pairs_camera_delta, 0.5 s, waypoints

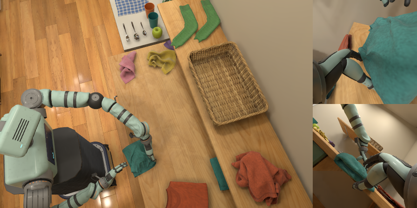R -191 363 1279, 68 -23 70, 44 -63 -64, 60, tips 13 3 105, 18 75 106, 3 75 106. L -27 281 1311, 24 32 92, -24 -89 37, 81, tips 12 10 103, 17 -87 105, 3 -89 106. Base. Camera 2130, -4 -38 -93

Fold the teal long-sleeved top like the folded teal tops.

R: position x=+1 y=-2 z=+3 rotation rx=+0.1 ry=+0.1 rz=-0.2 grip=-1 thumb thumb_x=+0 thumb_y=+0 thumb_z=+0 index index_x=+0 index_y=+0 index_z=+0 middle middle_x=+0 middle_y=+0 middle_z=+0 | L: position x=-1 y=+0 z=+1 rotation rx=+0.1 ry=+0.1 rz=+0.2 thumb thumb_x=+0 thumb_y=+0 thumb_z=+0 index index_x=+1 index_y=-2 index_z=+0 middle middle_x=+0 middle_y=+0 middle_z=+0
